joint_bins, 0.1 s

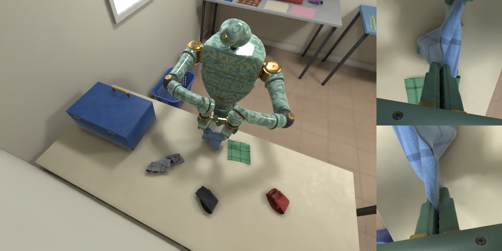R joints 98 9 -77 82 -136 116 126, 541 24 114, 1 12 -99, 100 -4 1, 3. L joints 92 31 -63 96 131 -127 16, 544 119 140, -1 -19 -98, -100 2 1, 3. Torso joints 201. Base. Camera 1077 148 960, -51 -23 -83, -42 91 1

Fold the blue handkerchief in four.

131 127 128 125 129 129 124 8 131 126 127 125 129 127 129 7 128 128 128 128
